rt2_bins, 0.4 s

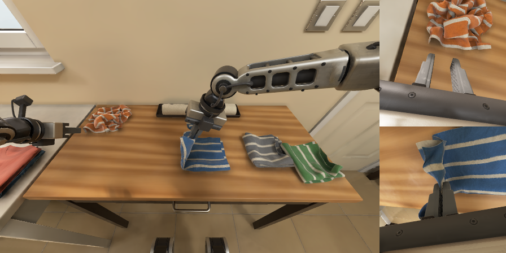R 417 -13 912, 1 34 -94, -1 -94 -34, 3. L 456 437 894, 68 0 -74, 0 -100 0, 29. Base. Head 0 46. Camera 121 0 1260, 70 0 -72, 0 -100 0

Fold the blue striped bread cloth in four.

0 129 86 111 154 127 128 243 128 128 128 128 128 128 189 128 128 128 128 128
